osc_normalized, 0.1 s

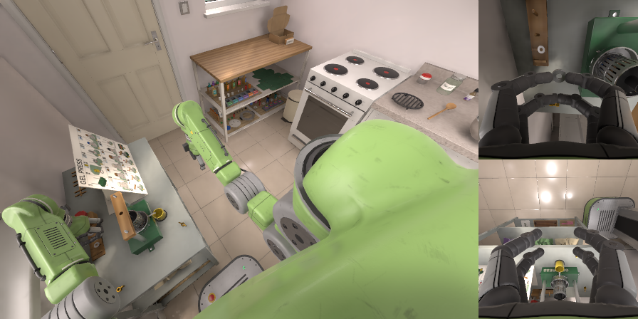R 545 -185 237, 0 0 -100, -100 1 0, 49, tips 18 -33 147, 18 33 147, -18 33 147, -18 -33 147. L 550 309 149, 1 6 -100, -4 -100 -6, 15, tips 18 16 132, 18 -15 132, -18 -6 130, -18 6 130. Base. Camera 92 -45 847, 47 -36 -81, -61 -79 0

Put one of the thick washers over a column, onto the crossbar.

[0.000, 0.000, 0.000, 0.000, 0.000, 0.000, 0.22, 0.000, 0.000, 0.000, 0.000, 0.000, 0.000, 0.000, 0.000, 0.000, 0.000, 0.000, 0.000, 0.053, -0.108, 0.089, 0.000, 0.000, 0.000, 0.99, 0.000, 0.000, 0.000, 0.000, 0.000, 0.000, 0.000, 0.000, 0.000, 0.000, 0.000, 0.000, 0.000, 0.000, 0.000]
